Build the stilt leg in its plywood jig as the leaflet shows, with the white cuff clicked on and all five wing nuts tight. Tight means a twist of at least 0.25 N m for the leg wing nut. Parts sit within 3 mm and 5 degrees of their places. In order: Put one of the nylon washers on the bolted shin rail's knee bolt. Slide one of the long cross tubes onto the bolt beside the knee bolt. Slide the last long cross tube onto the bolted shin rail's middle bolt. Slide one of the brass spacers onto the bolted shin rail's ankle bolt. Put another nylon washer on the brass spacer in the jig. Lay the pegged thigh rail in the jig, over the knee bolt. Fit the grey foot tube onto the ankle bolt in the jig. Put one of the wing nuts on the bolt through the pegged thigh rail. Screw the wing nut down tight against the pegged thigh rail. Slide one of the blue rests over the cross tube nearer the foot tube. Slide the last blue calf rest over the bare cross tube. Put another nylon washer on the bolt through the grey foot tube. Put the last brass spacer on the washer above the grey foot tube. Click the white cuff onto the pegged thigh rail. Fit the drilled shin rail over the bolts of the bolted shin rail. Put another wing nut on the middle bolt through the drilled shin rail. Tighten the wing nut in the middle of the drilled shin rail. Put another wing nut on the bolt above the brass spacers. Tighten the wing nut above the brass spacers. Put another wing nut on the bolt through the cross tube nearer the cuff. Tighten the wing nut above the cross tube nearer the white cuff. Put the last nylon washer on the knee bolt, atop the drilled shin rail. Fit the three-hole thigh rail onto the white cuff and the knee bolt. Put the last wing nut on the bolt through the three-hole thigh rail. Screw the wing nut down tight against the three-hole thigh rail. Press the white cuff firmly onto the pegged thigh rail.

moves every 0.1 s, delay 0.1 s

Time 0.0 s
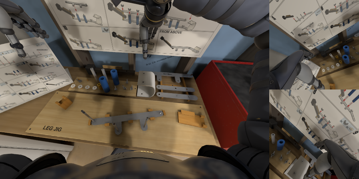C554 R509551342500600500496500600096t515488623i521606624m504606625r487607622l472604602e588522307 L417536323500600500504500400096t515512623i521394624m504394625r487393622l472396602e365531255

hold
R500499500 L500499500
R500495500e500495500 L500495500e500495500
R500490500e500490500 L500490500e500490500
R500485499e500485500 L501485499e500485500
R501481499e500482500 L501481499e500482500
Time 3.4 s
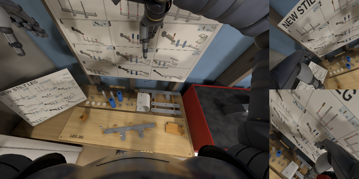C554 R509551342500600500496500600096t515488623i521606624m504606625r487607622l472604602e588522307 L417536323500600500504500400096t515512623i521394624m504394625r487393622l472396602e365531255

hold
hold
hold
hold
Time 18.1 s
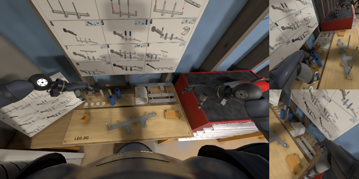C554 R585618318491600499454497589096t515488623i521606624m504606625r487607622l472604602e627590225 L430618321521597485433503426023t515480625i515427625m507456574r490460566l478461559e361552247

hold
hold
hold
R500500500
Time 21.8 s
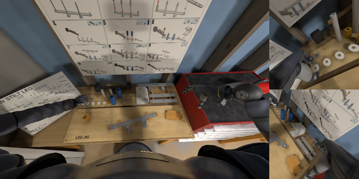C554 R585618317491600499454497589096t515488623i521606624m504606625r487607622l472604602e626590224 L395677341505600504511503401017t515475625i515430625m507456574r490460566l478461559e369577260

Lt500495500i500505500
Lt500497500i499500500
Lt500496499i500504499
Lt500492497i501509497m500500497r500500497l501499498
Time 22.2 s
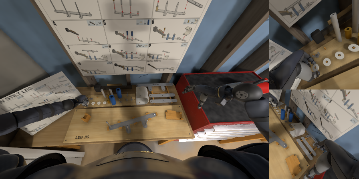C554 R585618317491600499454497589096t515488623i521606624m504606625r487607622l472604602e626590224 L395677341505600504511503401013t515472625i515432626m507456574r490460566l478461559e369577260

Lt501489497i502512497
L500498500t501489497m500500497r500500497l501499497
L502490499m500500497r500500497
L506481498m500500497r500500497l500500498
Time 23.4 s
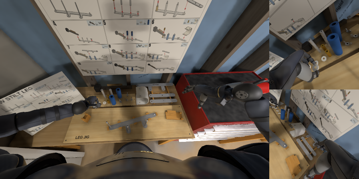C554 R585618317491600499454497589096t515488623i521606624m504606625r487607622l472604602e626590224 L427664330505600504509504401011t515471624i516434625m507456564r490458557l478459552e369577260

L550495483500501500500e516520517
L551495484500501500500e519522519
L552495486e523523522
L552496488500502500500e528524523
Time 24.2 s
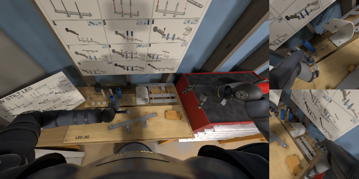C554 R585618317491600499454497589096t515488623i521606624m504606625r487607622l472604602e626590224 L472659318505600504506504400011t515471624i516434625m507455563r490458556l478458551e390596278

L553495497e546519521
L553494499500501500500e548516519
L553495500e550513517
L553496500500501500500e551510514
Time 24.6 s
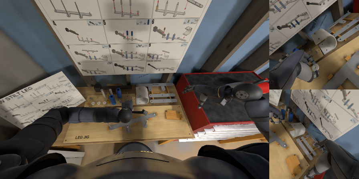C554 R585618317491600499454497589096t515488623i521606624m504606625r487607622l472604602e626590224 L495657317505600504504503400011t515471624i516434625m507455563r490458556l478458551e410604287

L553498501500502500500e551508510
L553502501e551507506
L552508500e551507502
L550514498500501499500e549506498
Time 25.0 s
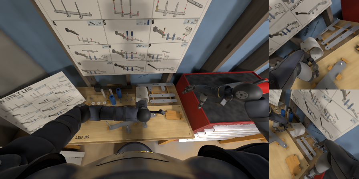C554 R585618317491600499454497589096t515488623i521606624m504606625r487607622l472604602e626590224 L518657317505600503502503400011t515471624i516434625m507455563r490458556l478458551e432608291

L543520498e542511488
L535523497e535514481
L524522497e525511484
L515518498501501500500
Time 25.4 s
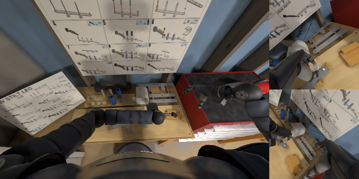C554 R585618317491600499454497589096t515488623i521606624m504606625r487607622l472604602e626590224 L536666316505600503501503400011t515471624i516434625m507455563r490458556l478458551e451613287

L507511499
hold
hold
hold
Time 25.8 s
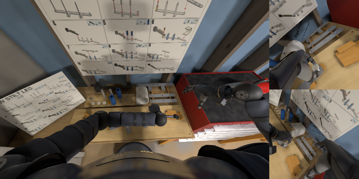C554 R585618317491600499454497589096t515488623i521606624m504606625r487607622l472604602e626590224 L539670316505600503500503400011t515471624i516434625m507455563r490458556l478458551e456614285

hold
hold
L499502499500500499500
L499504499
L499505499
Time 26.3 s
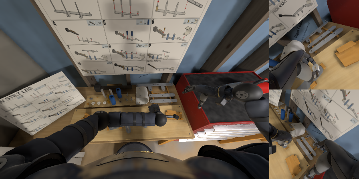C554 R585618317491600499454497589096t515488623i521606624m504606625r487607622l472604602e626590224 L539670316505600503501503400011t515471624i516434625m507455563r490458556l478458551e455614284

L500504499
L500504500
L500505500
L499505500
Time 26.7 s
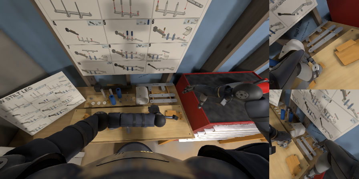C554 R585618317491600499454497589096t515488623i521606624m504606625r487607622l472604602e626590224 L539672316506600503500503400011t515471624i516434625m507455563r490458556l478458551e455615284

L500505500e500504494
L500505500e500506491
L500504499e500506492
L499504500e500504495
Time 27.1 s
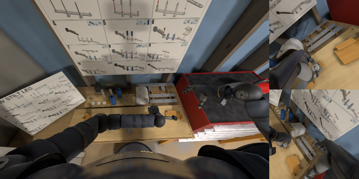C554 R585618317491600499454497589096t515488623i521606624m504606625r487607622l472604602e626590224 L539674316506600503500503400011t515471624i516434625m507455563r490458556l478458551e456616281

L499505500
hold
hold
hold
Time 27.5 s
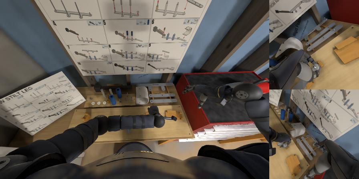C554 R585618317491600499454497589096t515488623i521606624m504606625r487607622l472604602e626590224 L539676316506600503501503400011t515470624i516434625m507455563r490458556l478458551e456618280

Lt501495499i500505499
Lt500501500i500501500
Lt500502500i500499500
Lt500503500i501498500
L500500500t500503500i500496500
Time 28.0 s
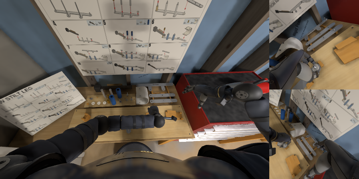C554 R585618317491600499454497589096t515488623i521606624m504606625r487607622l472604602e626590224 L539676316506600503501503400013t515472624i515433625m507455563r490458556l478458551e456618280

Lt500509500i500492500m500501503r500501502l500501501
Lt500510500i500495500m500501507r500502506l501503503
Lt500506500i500497500m500502507r500501505l500501504
Lm499500506l500501503
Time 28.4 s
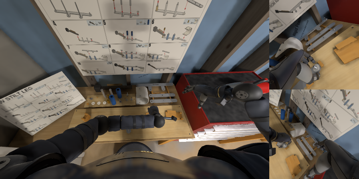C554 R585618317491600499454497589096t515488623i521606624m504606625r487607622l472604602e626590224 L539676316506600503501503400024t515480624i515426625m507456566r490459558l478459552e456618280

Lm499500504r500500502l500499504
Lm500500503r500500502
Lm500500502r500500502l501500502
L498494500r500500502l500500501
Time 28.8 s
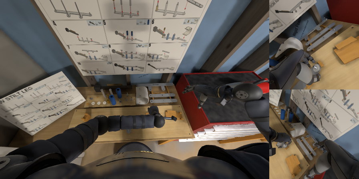C554 R585618317491600499454497589096t515488623i521606624m504606625r487607622l472604602e626590224 L539676316506600503501503400026t515482624i515425625m506457573r490460562l478460557e456618280

L495484501499499499500r500500502
L484477503499499498500r500500502l500501501
L469475505500499497500r500500502
L456477507501498497500e453496508
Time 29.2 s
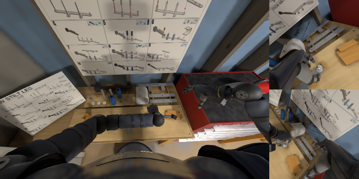C554 R585618317491600499454497589096t515488623i521606624m504606625r487607622l472604602e626590224 L536670316507600503501503400026t515482624i515425625m506457574r490460565l478460558e451617281

L449479509500498496500l501500501e447494506
L447482509500498496500l501500501e444493500
L446484509500497495500e444491495
L447486509500497495500e444488493
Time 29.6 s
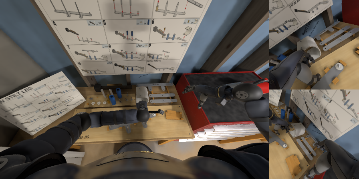C554 R585618317491600499454497589096t515488623i521606624m504606625r487607622l472604602e626590224 L515661320513599504504503400026t515482624i515425625m506457574r490460566l479461559e429615283

L446486511500497495500e445485490
L446486513500497495500e447481487
L447486516500497495500e449477486
L448486518501497495500e453475485
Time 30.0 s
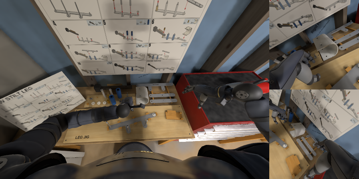C554 R585618317491600499454497589096t515488623i521606624m504606625r487607622l472604602e626590224 L492654325520598505509503400026t515482624i515425625m506457574r490460566l479461560e405609279

L449486520501497495500e456473483
L450486522500497494500e461472483
L451485524500497494500e465471484
L452486526501498495500e471472485
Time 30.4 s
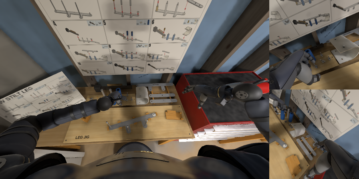C554 R585618317491600499454497589096t515488623i521606624m504606625r487607622l472604602e626590224 L470648333528596507514503401026t515482624i515425625m506457574r490460566l479461560e386597272

L453486528501498495500e476473487
L453487529501497495500e480475489
L453489530501497496500
L455494530501498496500
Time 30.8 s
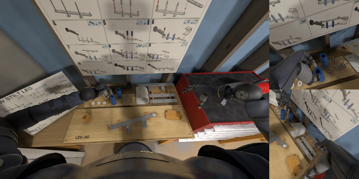C554 R585618317491600499454497589096t515488623i521606624m504606625r487607622l472604602e626590224 L450642345535593509518503402026t515482624i515425625m506457574r490460566l479461560e375585266

L458500528501498496500
L467508521501498497500
L480515512
L491515505501499499500
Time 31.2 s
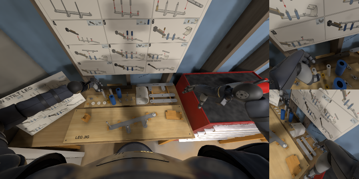C554 R585618317491600499454497589096t515488623i521606624m504606625r487607622l472604602e627590224 L433642357540591511521503402026t515482624i515425625m506457574r490460566l479461560e372580264

L497507502
L500501500
hold
hold
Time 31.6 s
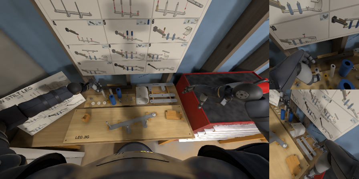C554 R585618317491600499454497589096t515488623i521606624m504606625r487607622l472604602e626590224 L430645359541590512522503402026t515482624i515425625m506457574r490460566l479461560e372581264

L500509500t500499500i499501500
L501518500t500494499i500506499m500500499r500500499l500500499
L501526500t500497500i500503500m500500501r500500499l500501500
L500531500t500498500i500503500m500500501
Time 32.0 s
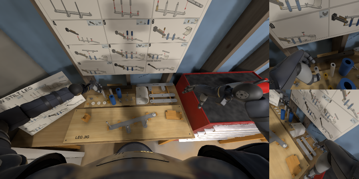C554 R585618317491600499454497589096t515488623i521606624m504606625r487607622l472604602e626590224 L430649359541590512522503402024t515480624i515427625m506457574r490460566l479461559e373583265

L500533500t500495499i500506499m500500499r500500499l500500499e509513504
L500531500t500500501i500501500m500499500r500500501l500499500
L500524500t500496500i500505499m500500499r500500499l501499499
L500518499t500502501i500497501m500500501r500500501l501500501
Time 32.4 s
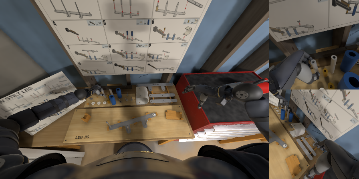C554 R585618317491600499454497589096t515488623i521606624m504606625r487607622l472604602e626590224 L431663359541590512521503402017t515476624i515432625m506457573r490460565l478461559e377589266

L500508500
L500502500
hold
hold
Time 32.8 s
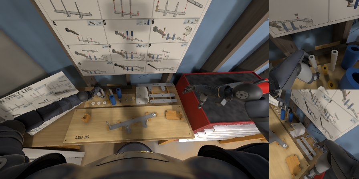C554 R585618317491600499454497589096t515488623i521606624m504606625r487607622l472604602e626590224 L431668359541590512522503402020t515478625i515429626m506457574r490460566l479461560e379592266

L500500500t500494500i499506500
hold
Lt500494500i500507500
Lt500495500i501507500
Lt500495500i501507500
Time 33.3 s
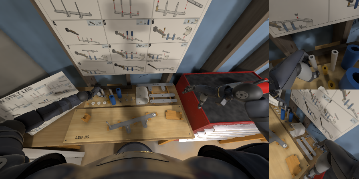C554 R585618317491600499454497589096t515488623i521606624m504606625r487607622l472604602e626590224 L431668359541590512522503402010t515471625i515435626m506457574r490460566l479461560e379592266

Lt500495500i501507500
Lt500499499i500503499
Lt500493498i501509497m500500499r500500499l500500499
Lt501486495i502514494m500500497r500500497l500500497
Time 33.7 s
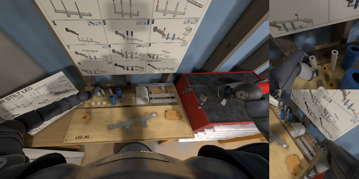C554 R585618317491600499454497589096t515488623i521606624m504606625r487607622l472604602e626590224 L431668359541590512522503402006t515469625i516440626m506457574r490460566l479461560e379592266

Lt502481494i503517494
L500494500i503516494m500500497r500500497l501500497
L500483500499501500500m500500497r500500497
L500469500500502500500m500500497r500500497l501499498
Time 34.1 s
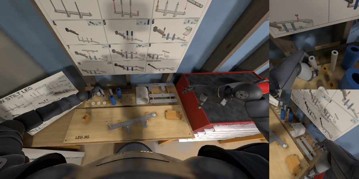C554 R585618317491600499454497589096t515488623i521606624m504606625r487607622l472604602e626590224 L431666359541591512522503402004t514468624i516441626m506456571r490460563l479461556e378592266

L500458500500504500500m500500497r500500497l500500498
L502450498500506500500
L506446496500507500500t504483495m500500497r500499497l500500498
L513448491500508500500
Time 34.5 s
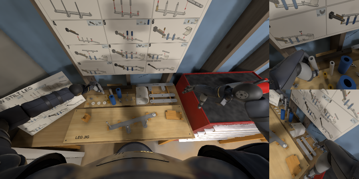C554 R585618317491600499454497589096t515488623i521606624m504606625r487607622l472604602e626590224 L431647358541591509515503401004t514467624i516441626m506456567r490460560l479461554e373582265

L521452485499509500500m500500497r500499498l500499498e491476498
L529460479499509500500e494481500
L537470474500510500500t503483494m500499498r500499499l500499499
L542481471500510500500
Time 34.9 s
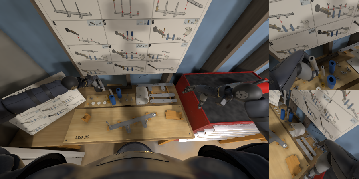C554 R585618317491600499454497589096t515488623i521606624m504606625r487607622l472604602e626590224 L441628351542591504502503400004t515467624i516441626m506456564r490459557l478460552e369572265

L544490470500510500500
L545496469499510499500t504483494r499499499l500499499
L546499468499510499500
L546500468500510500500
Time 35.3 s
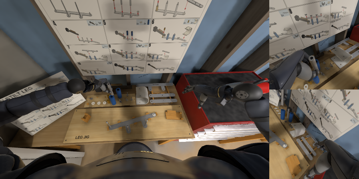C554 R585618317491600499454497589096t515488623i521606624m504606625r487607622l472604602e626590224 L461624337542591497487503401004t515467624i516441626m506455563r490458556l478459551e370574267

L546500468500510500500
L546500468500510500500e517514519
L546500467500510500500
L546499468499510500500
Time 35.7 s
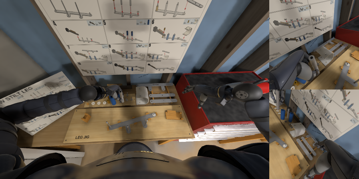C554 R585618317491600499454497589096t515488623i521606624m504606625r487607622l472604602e626590224 L481624323541591492473503404004t516467624i516441626m506455563r490458556l478458551e377581273

L546500467499509499500
L545500468500509499500
L545501468500508500500e536521522
L544502468500508500500e539520521
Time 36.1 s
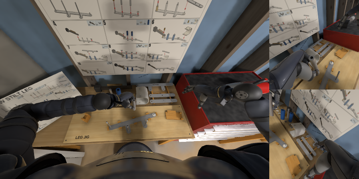C554 R585618317491600499454497589096t515488623i521606624m504606625r487607622l472604602e626590224 L500624308540590485460503408004t516467624i516441626m506455563r490458556l478458551e389590282

L542503471500507500500e540520517
L534506476500505500500e534518511
L524508483500503500500
L513507490500502500500
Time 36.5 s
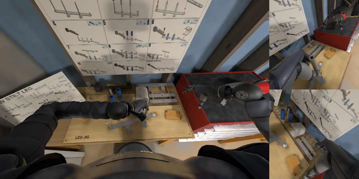C554 R585618317491600499454497589096t515488623i521606624m504606625r487607622l472604602e626590224 L516626296538591482452503412004t516467624i516441626m506455563r490458556l478458551e405598290

L504504496
L500501499
hold
hold
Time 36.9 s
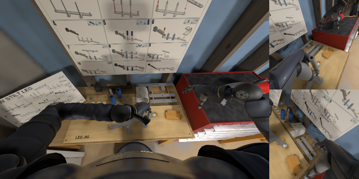C554 R585618317491600499454497589096t515488623i521606624m504606625r487607622l472604602e626590224 L519628295538591482451503413004t516467624i516441626m506455563r490458556l478458551e409600290

L500501500
L499502501500500501500
L499504501500500502500
L499504501
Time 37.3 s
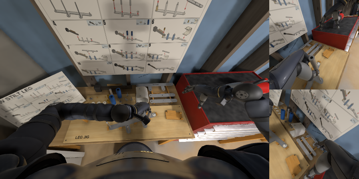C554 R585618317491600499454497589096t515488623i521606624m504606625r487607622l472604602e626590224 L519628295537591482451503413004t516467624i516441626m506455563r490458556l478458551e409601290

L500505500
L500505500
L500505500
L500505500
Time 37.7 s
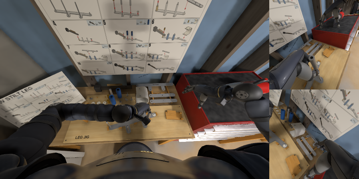C554 R585618317491600499454497589096t515488623i521606624m504606625r487607622l472604602e626590224 L519631295536591482451502413004t516467624i516441626m506455563r490458556l478458551e409601289

L500505500
L499504500
L499503500
hold
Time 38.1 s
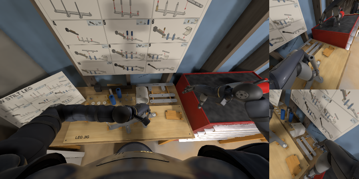C554 R585618317491600499454497589096t515488623i521606624m504606625r487607622l472604602e626590224 L519633295536591482451502413004t516467624i516441626m506455563r490458556l478458551e408602288

hold
hold
L500508500
L500518500
L500528500e498507491
